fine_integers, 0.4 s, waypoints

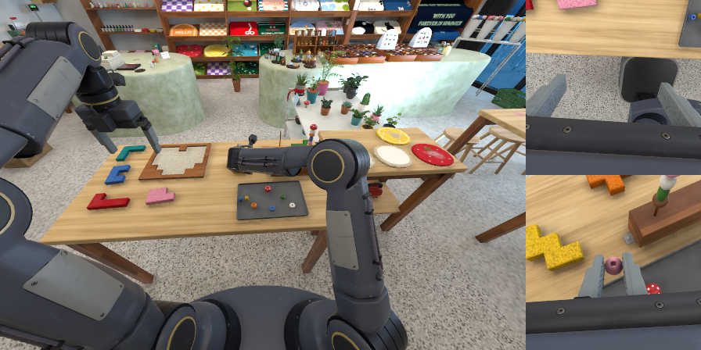R 621 27 141, 67 -21 -71, -31 -95 0, 21. L 433 343 377, 0 0 -100, 0 -100 0, 110. Camera 53 1 669, 69 -1 -73, -1 -100 0
62065,2651,14123,27683,-4336,11377,2085,43298,34254,37692,31402,2,-32,11000

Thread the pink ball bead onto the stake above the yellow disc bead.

64359,-2393,21771,27266,-5270,11285,1299,43285,34237,37713,31417,1,-15,11000
